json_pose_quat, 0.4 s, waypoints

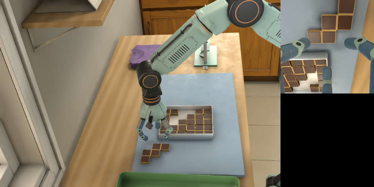R 520 202 942, 0 0 -100, 91 -40 0, 64, tips 0 -40 147, 35 20 147, -35 20 147. Base. Camera 201 1163 1868, 28 -76 -59, -96 -27 -12
{"arm": {"position": [0.520, 0.202, 0.942], "rotation": [0.000, 0.838, 0.546, -0.003], "gripper": 0.064, "thumb": [0.000, -0.040, 0.147], "index": [0.035, 0.020, 0.147], "middle": [-0.035, 0.020, 0.147]}, "base": [0.000, 0.000, 0.000]}

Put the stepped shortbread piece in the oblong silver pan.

{"arm": {"position": [0.553, 0.249, 0.921], "rotation": [0.001, 0.891, 0.454, 0.001], "index": [0.035, 0.020, 0.146]}}
